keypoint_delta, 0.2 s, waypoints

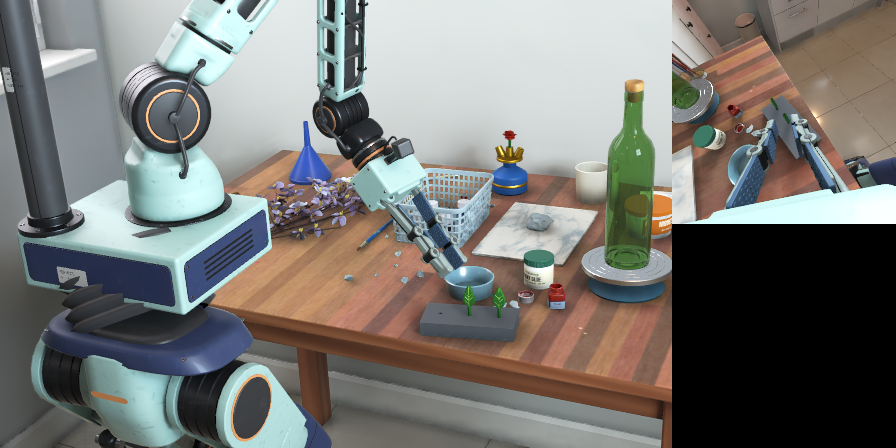R 122 639 1383, 52 73 -44, -65 0 -76, 24. Base. Camera 745, -3 38 92, 100 7 0

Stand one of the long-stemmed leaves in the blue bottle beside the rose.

R505508495 B500500500
